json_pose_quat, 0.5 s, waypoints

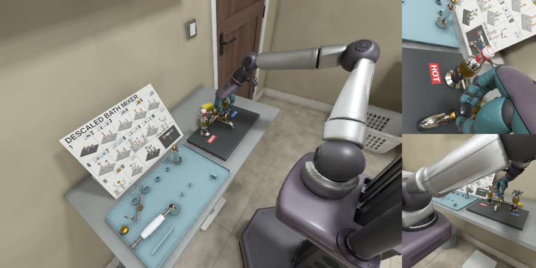R 528 -113 948, 0 0 -100, 59 81 0, 18, tips 16 29 124, 23 63 126, 6 63 125, -10 43 56, -22 42 51. Base. Camera 121 470 1504, 50 -50 -71, -76 -65 -9
{"arm": {"position": [0.528, -0.113, 0.948], "rotation": [0.001, 0.308, 0.951, -0.001], "gripper": 0.018, "thumb": [0.016, 0.029, 0.124], "index": [0.023, 0.063, 0.126], "middle": [0.006, 0.063, 0.125], "ring": [-0.010, 0.043, 0.056], "little": [-0.022, 0.042, 0.051]}, "base": [0.000, 0.000, 0.000]}

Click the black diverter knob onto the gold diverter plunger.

{"arm": {"position": [0.528, -0.113, 0.943], "gripper": 0.019, "thumb": [0.016, 0.028, 0.124], "middle": [0.006, 0.064, 0.125], "little": [-0.022, 0.042, 0.050]}}
